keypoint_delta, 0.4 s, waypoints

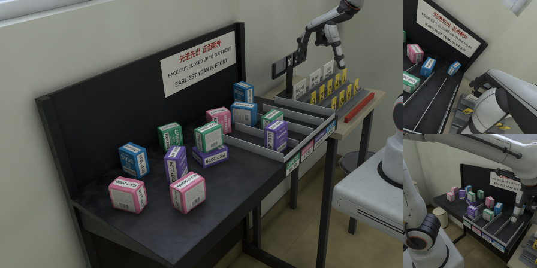R 378 454 1305, 1 100 0, -66 0 75, 136, tips 21 -16 175, 33 148 177, 9 149 178, -14 57 94, -30 55 85. Base. Camera 651, -4 48 88, 100 8 0

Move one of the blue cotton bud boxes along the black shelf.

R502499499500501501500500501t500500500i500501500m500500500r501500500l500500500 B520515500
